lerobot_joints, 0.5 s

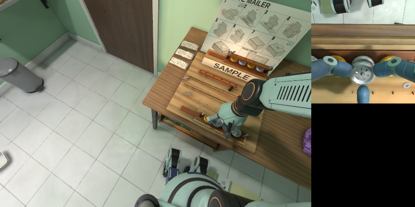R joints -1 -2 140 -1 32 -47, 267 5 70, -1 0 -100, 66 75 -1, 33, tips 0 -25 132, 21 12 132, -21 12 132. Torso joints 169. Base. Camera 37 228 615, 39 12 -91, 29 -96 0
{"j1.pos": -1.0, "j2.pos": -2.0, "j3.pos": 139.9, "j4.pos": -0.5, "j5.pos": 31.5, "j6.pos": -47.2, "grip.pos": 23, "thumb_x.pos": 0.0, "thumb_y.pos": -25.4, "thumb_z.pos": 131.8, "index_x.pos": 20.6, "index_y.pos": 11.6, "index_z.pos": 132.4, "middle_x.pos": -20.6, "middle_y.pos": 12.1, "middle_z.pos": 131.9, "t1.pos": 168.7, "forward.pos": 0.0, "left.pos": 0.0, "turn_left.pos": 0.0}

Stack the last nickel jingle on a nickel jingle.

{"j1.pos": -1.0, "j2.pos": 0.1, "j3.pos": 140.5, "j4.pos": -0.6, "j5.pos": 28.8, "j6.pos": -47.1, "grip.pos": 12, "thumb_x.pos": 0.0, "thumb_y.pos": -24.0, "thumb_z.pos": 131.0, "index_x.pos": 18.8, "index_y.pos": 11.1, "index_z.pos": 131.3, "middle_x.pos": -17.7, "middle_y.pos": 10.6, "middle_z.pos": 130.2, "t1.pos": 168.8, "forward.pos": 0.0, "left.pos": 0.0, "turn_left.pos": 0.0}
